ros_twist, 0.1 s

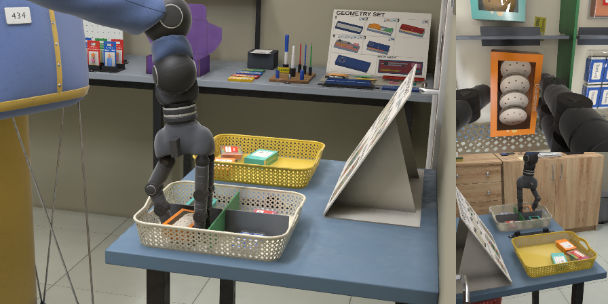R 896 -232 52, 14 5 -99, 92 35 15, 47, tips 0 -55 178, 15 16 190, -15 14 190. Base. Camera 1756 -1226 532, -60 76 -26, 78 62 2

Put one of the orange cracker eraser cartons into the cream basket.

twist: {linear: {x: -0.013, y: -0.004, z: 0.146}, angular: {x: 0.06, y: -0.11, z: 0.13}}
gripper: {position: 0.032}
thumb: {thumb_x: 0.000, thumb_y: 0.000, thumb_z: 0.000}
index: {index_x: 0.000, index_y: 0.000, index_z: 0.000}
middle: {middle_x: 0.000, middle_y: 0.000, middle_z: 0.000}
cmd_vel: {linear: {x: 0.000, y: 0.000}, angular: {z: 0.00}}
